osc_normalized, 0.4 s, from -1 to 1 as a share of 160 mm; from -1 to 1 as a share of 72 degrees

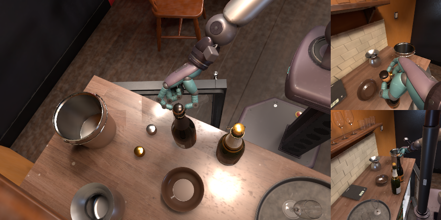R 396 425 1222, -31 64 -71, 90 43 0, 21, tips 16 23 107, 17 71 107, 6 46 63, -10 43 56, -22 42 51. Camera 228 628 1855, 29 -27 -92, -88 -46 -14

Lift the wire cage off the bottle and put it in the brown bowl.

[0.000, 0.000, 0.000, 0.000, 0.000, 0.000, 0.88, 0.000, 0.000, 0.000, 0.000, 0.000, 0.000, 0.000, 0.000, 0.000, 0.000, 0.000, 0.000, 0.000, 0.000, 0.000]
